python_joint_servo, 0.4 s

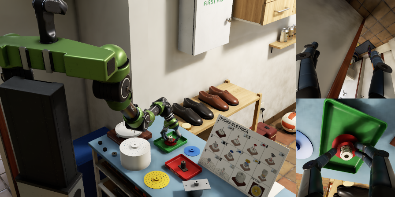R joints 2 32 49 -39 -85 -80, 638 -304 893, 1 2 -100, 11 99 3, 44, tips 0 -31 145, 12 30 147, -12 30 146. L joints 41 36 77 -30 -114 -46, 532 686 1112, 33 34 -88, -94 6 -33, 126, tips 0 75 145, 12 -74 147, -12 -74 147. Torso joints 772. Base. Camera -994 -765 2129, 82 30 -49, 34 -94 -2
right.servo_j([0.034, 0.552, 0.850, -0.674, -1.477, -1.393])
right.gripper.move(0.044)
right.move_thumb(0.000, -0.031, 0.145)
right.move_index(0.012, 0.030, 0.147)
right.move_middle(-0.012, 0.030, 0.146)
left.servo_j([0.717, 0.636, 1.337, -0.523, -1.987, -0.804])
left.gripper.move(0.126)
left.move_thumb(0.000, 0.075, 0.145)
left.move_index(0.012, -0.074, 0.147)
left.move_middle(-0.012, -0.074, 0.147)
torso.move(0.772)
base.move(0.000, 0.000, 0.000)

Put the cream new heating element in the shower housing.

right.servo_j([0.025, 0.502, 0.972, -0.688, -1.540, -1.338])
right.gripper.move(0.038)
right.move_thumb(0.000, -0.027, 0.145)
right.move_index(0.012, 0.027, 0.147)
right.move_middle(-0.012, 0.027, 0.146)
